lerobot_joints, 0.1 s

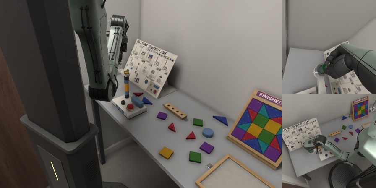R joints -22 0 133 7 -96 -8, 459 203 261, 0 0 -100, 84 55 1, 5, tips 20 43 148, 31 69 150, 8 64 149, -13 51 67. Torso joints 837. Base. Camera -378 -480 704, 71 44 -54, 54 -84 2
{"j1.pos": -22.4, "j2.pos": -0.4, "j3.pos": 133.4, "j4.pos": 6.7, "j5.pos": -96.1, "j6.pos": -7.9, "grip.pos": 4, "thumb_x.pos": 20.0, "thumb_y.pos": 42.6, "thumb_z.pos": 148.0, "index_x.pos": 30.7, "index_y.pos": 69.1, "index_z.pos": 149.9, "middle_x.pos": 7.5, "middle_y.pos": 64.4, "middle_z.pos": 149.3, "ring_x.pos": -13.4, "ring_y.pos": 51.4, "ring_z.pos": 67.3, "t1.pos": 836.9, "forward.pos": 0.0, "left.pos": 0.0, "turn_left.pos": 0.0}

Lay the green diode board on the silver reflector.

{"j1.pos": -23.4, "j2.pos": -1.8, "j3.pos": 133.6, "j4.pos": 5.2, "j5.pos": -95.3, "j6.pos": -6.2, "grip.pos": 0, "thumb_x.pos": 21.7, "thumb_y.pos": 53.0, "thumb_z.pos": 145.0, "index_x.pos": 29.1, "index_y.pos": 61.2, "index_z.pos": 147.1, "middle_x.pos": 7.4, "middle_y.pos": 61.5, "middle_z.pos": 148.0, "ring_x.pos": -13.4, "ring_y.pos": 51.2, "ring_z.pos": 67.0, "t1.pos": 837.0, "forward.pos": -0.1, "left.pos": 0.0, "turn_left.pos": 0.0}
